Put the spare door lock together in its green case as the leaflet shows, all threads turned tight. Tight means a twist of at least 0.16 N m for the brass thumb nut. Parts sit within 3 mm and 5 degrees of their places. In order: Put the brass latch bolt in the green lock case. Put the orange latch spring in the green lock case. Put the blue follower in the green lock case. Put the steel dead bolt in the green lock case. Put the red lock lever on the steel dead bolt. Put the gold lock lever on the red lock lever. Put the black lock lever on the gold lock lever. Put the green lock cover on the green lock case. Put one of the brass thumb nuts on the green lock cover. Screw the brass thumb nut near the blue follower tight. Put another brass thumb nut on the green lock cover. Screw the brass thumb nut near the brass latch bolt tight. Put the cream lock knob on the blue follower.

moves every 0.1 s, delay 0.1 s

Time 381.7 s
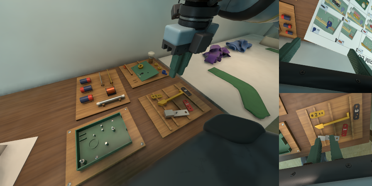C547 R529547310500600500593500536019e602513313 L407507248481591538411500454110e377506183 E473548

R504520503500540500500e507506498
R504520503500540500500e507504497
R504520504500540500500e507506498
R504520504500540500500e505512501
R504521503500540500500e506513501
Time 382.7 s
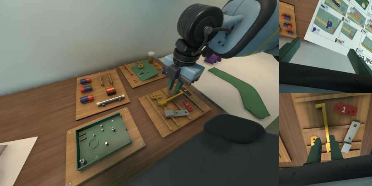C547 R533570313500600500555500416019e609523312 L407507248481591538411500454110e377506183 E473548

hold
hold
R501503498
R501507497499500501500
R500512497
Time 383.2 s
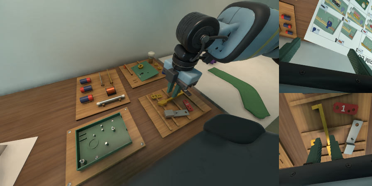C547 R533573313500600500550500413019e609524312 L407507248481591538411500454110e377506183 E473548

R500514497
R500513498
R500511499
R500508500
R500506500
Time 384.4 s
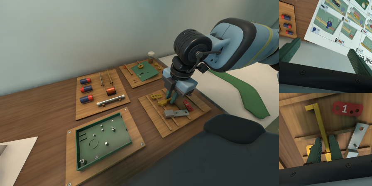C547 R533580312500600500550500413012e610528313 L407507248481591538411500454110e377506183 E473548

hold
R500496500
R500490500
R497481499500496500500
R492474496500488500500e493485502
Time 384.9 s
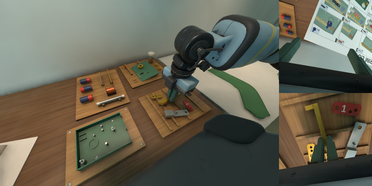C547 R533578312500600499550500414007e610527312 L407507248481591538411500454110e377506183 E473548

R486473493500478500500
R480480490500469500500
R475488488500464500500
R474493487500462500500
R474496488500461500500e472493511
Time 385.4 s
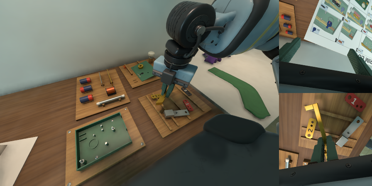C547 R523567307500600500586500449007e601520316 L407507248481591538411500454110e377506183 E473548

R475497488500461500500e472492509
R475498488500462500500
R474499487500462500500
R474500487500461500500
R475500488500461500500
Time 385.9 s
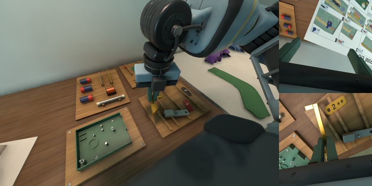C547 R510566300500600500598500518007e585518321 L407507248481591538411500454110e377506183 E473548

R475500488500462500500e472500506
R475499488500462501500e470498503
R474499488500462500500
R475500488500461500500
R475500488500461500500
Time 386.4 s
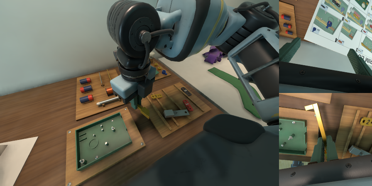C547 R496566294500600500562500578007e568518324 L407507248481591538411500454110e377506183 E473548

R475500487500462500500
R474501487500462500500
R474502488500461500500e469504497
R475503488500462500500e472505497
R476505488500463500500e472507496
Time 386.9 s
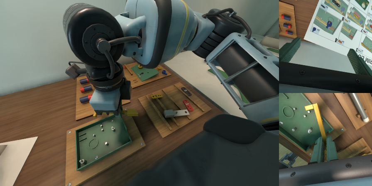C547 R483567287500600500495500600007e551521324 L407507248481591537411500454110e377506183 E473548

R480508490500469500500e478508497
R486512494500479500500e485507499
R493510497500488501500e494505499
R497505498e497505500
R500501499500499500500e499502500
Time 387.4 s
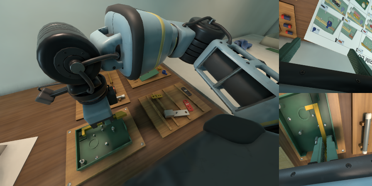C547 R475572283500600500455500589007e541525322 L407507248481591538411500454110e377506183 E473548

R500499500
hold
R501500500
R502502500499499500500
R502503500
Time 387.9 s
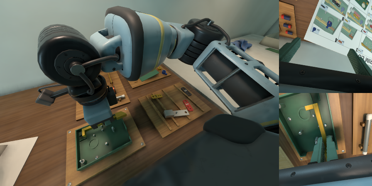C547 R475572283500600500454500589007e540526322 L407508248481591538411500454110e377506183 E473548

R501504500
R500505500
R500505500
R500505500
R500505500
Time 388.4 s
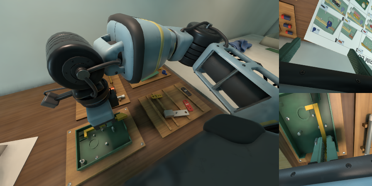C547 R475575283500600499454501589007e541527323 L407508248481591538411500454110e377506183 E473548

R500505500
R500505500
R500505500
R500505500
R500504500
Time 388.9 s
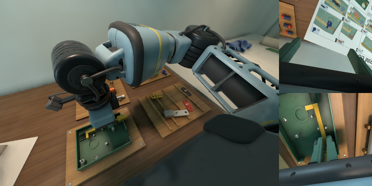C547 R475578283500600499454501589007e541529323 L407507248481591538411500454110e377506183 E473548

R500504500
R500503500
hold
hold
hold
R500500500500500500510
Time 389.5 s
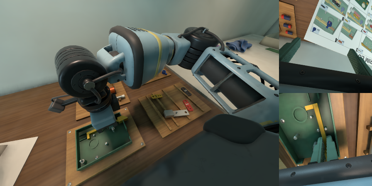C547 R475579283500600499454501589007e541530323 L407507248481591538411500454110e377506183 E473548

hold
hold
hold
R500496500
R500490500
R500482502
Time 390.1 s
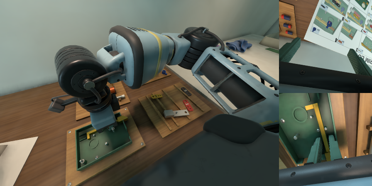C547 R475579283500600499454501589017e541530323 L407508248481591538411500454110e377506183 E473548

R500474505
R501474518
R500481536501500501500
R501489549502500501500
R501494553
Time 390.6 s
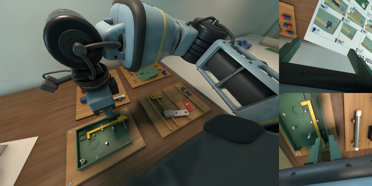C547 R475568291499600500454500589017e544525323 L407508248481591538411500454110e377506183 E473548

R501498553502501500500e514500503
R500500553502501501500e511501502
R500500553502500501500e509500502
R501500554503500501500e505502501
R500500554e502501500
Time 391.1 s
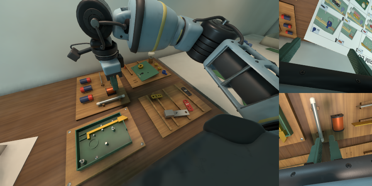C547 R475566319498600503454497589017e551525325 L407507248481591538411500454110e377506183 E473548

R500500553502501501500e497501500
R500500553502501501500
R500501552502500501500
R500501553503500501500
R500503553503500501500
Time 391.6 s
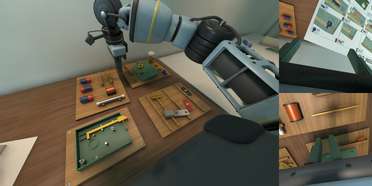C547 R475566348497600506455493589017e549526324 L407507248481591538411500454110e377506183 E473548

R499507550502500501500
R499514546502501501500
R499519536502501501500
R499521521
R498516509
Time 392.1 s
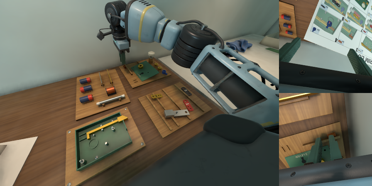C547 R475571373495599509456490589017e538529322 L407507248481591538411500454110e378506183 E473548

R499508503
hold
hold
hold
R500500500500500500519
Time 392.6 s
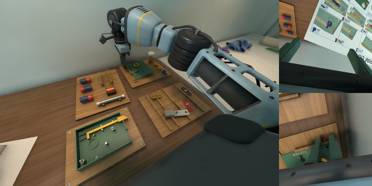C547 R474575376495599510456489589017e536531321 L407507248481591538411500454110e377506183 E473548

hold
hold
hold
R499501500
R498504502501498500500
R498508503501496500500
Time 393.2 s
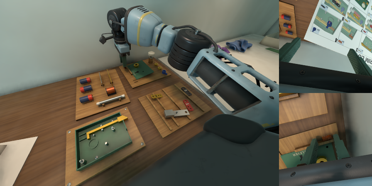C547 R474575376495599510456489589036e536531321 L407507248481591538411500454110e377506183 E473548

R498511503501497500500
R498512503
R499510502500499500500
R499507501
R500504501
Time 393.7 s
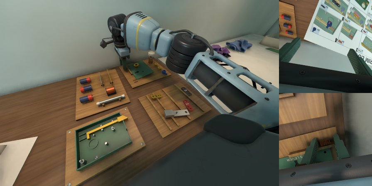C547 R473581377494599511452488587036e535533321 L407507248481591538411500454110e377506183 E473548

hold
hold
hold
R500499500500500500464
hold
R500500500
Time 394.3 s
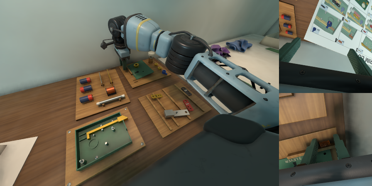C547 R473582377494599511452488587034e535534321 L407507248481591538411500454110e377506183 E473548

hold
R500497500
R500490500
R502484496500505501500
R506482491499513501500
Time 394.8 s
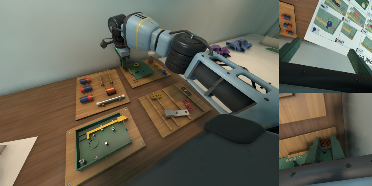C547 R473580377494599511452488587024e534533321 L407507248481591538411500454110e377506183 E473548

R510485485498523501500
R513489479497531501500
R515493476496536501500
R516497475496537501500
R516499475497537500500
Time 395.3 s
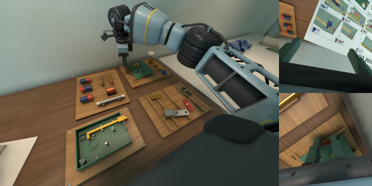C547 R479573369497600509495491599024e546530324 L407507248481591538411500454110e377506183 E473548

R515500476497538500500
R515501476497538500500
R516503475498538499500e519499502
R516505475498537499500e520498501
R514507477499535499500
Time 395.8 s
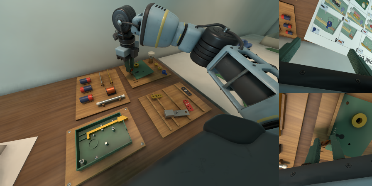C547 R487573355502600505559495580024e558530326 L407507248481591538411500454110e377506183 E473548

R511511481499529499500
R508516488499520499500 L500501500
R504513494499511499500
R501506498
hold
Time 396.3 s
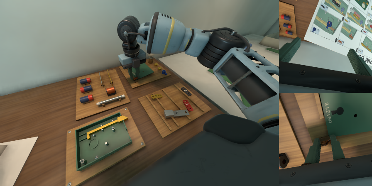C547 R493579347505600502588495546024e564533327 L407508248481591538411500454110e377506183 E473548

hold
R500501500
R500503501500500501500
R500505501
R500505501
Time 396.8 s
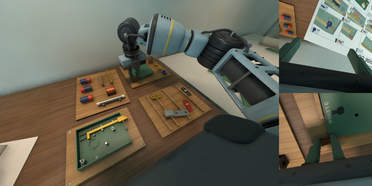C547 R493580347504600502589495546024e564533327 L407508248481591538411500454110e377506183 E473548

R500505500
R500505500
R500500500
hold
hold
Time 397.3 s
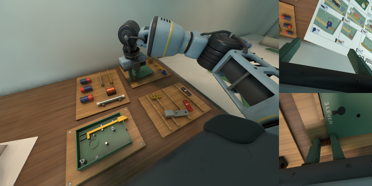C547 R493582347504600502589495546024e565534327 L407508248481591538411500454110e377506183 E473548

hold
hold
hold
R500499500500500500510
R500499500500499500507
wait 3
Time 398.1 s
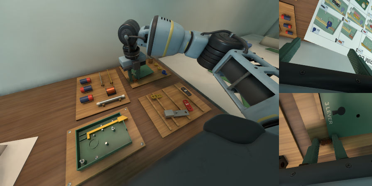C547 R493581347504600502588495547031e565534327 L407508248481591538411500454110e377506183 E473548

R500495500
R500489500500497500500
R500488499500489500500
R500491499499481500500
R500494499498473501500
R500496499498467501500
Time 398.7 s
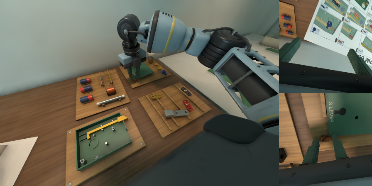C547 R493577347504600502580496560031e565532327 L407508248481591538411500454110e377506183 E473548

R501498499498465500500
R501499499498465500500
R501500499499465501500
R501500498499465501500
R501500498499464501500
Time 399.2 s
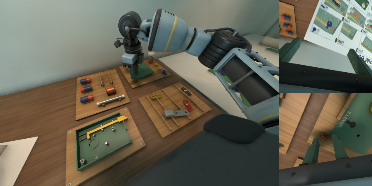C547 R493576346502600501530499596031e566533327 L407508248481591538411500454110e377506183 E473548

R500501499499465500500
R501502499499466500500e501499500
R501502499499469501500
R501502499499476501500
R500503499499483501500
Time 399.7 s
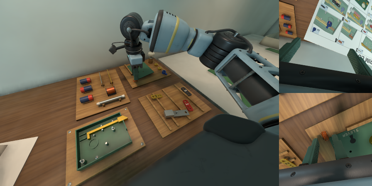C547 R494576346501600500468500595031e567534327 L407508248481591538411500454110e377506183 E473548

R500502500500491500500
R500500500
hold
hold
R500500500500500500492
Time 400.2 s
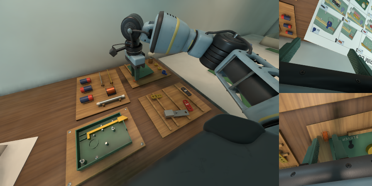C547 R494577345500600499453501588031e567534327 L407508248481591538411500454110e377506183 E473548

hold
hold
hold
R500501500
R500504500499501501500
R500507500499502502500
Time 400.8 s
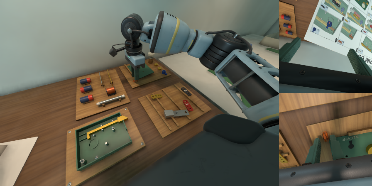C547 R494577345500600499453501588023e567534327 L407508248481591538411500454110e377506183 E473548

R500509501499502502500
R500509500500502501500
R500507500
R500505500
R500503500
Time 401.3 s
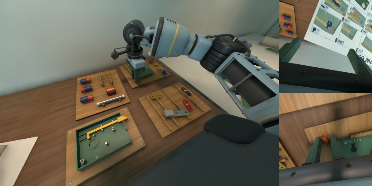C547 R494581345498600499456500590023e569537327 L407508248481591538411500454110e377506183 E473548

hold
hold
R500500500500500500477
hold
hold
hold
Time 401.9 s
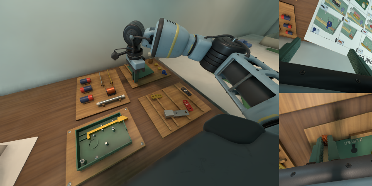C547 R494582345498600499456500590011e569537327 L407508248481591538411500454110e377506183 E473548

R500499500
R500494500
R499486499
R497477495
R494471489
R488472476
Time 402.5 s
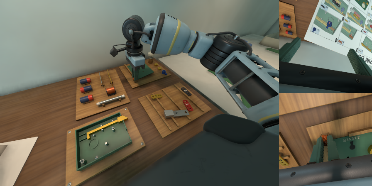C547 R493576345498600499456500590011e568535327 L407508248481591538411500454110e377506183 E473548

R481477464500499499500
R476486456e481487498
R474493454
R474498453
R475501453
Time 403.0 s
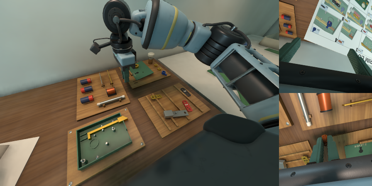C547 R483567326499600499455500589011e559529326 L407509249481591538411500454110e377507182 E473548

R475500453499499500500
R474500453
R474500454
R475500453500500499500
R475501453
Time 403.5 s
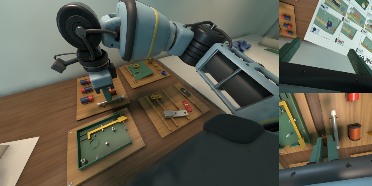C547 R470568301499600498455501589011e543528323 L407509249481591537411500454110e377507182 E473548

R475503454500499500500e463493485
R476507456
R478511460
R485515472500500500500
R492517485
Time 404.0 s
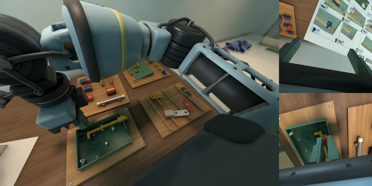C547 R458569276500600498454501589011e524525315 L407508248481591538411500454110e377507183 E473548

R497511495
hold
hold
hold
R500500500
R500501501499500501500
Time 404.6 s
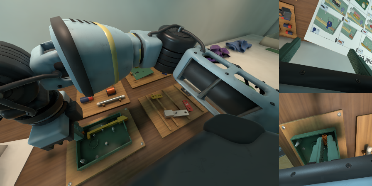C547 R456574272500600498454502589011e521527313 L407508248481591538411500454110e377507183 E473548

R500503501498500502500
R500504501498500502500
R500505500
R500506500
R500506500
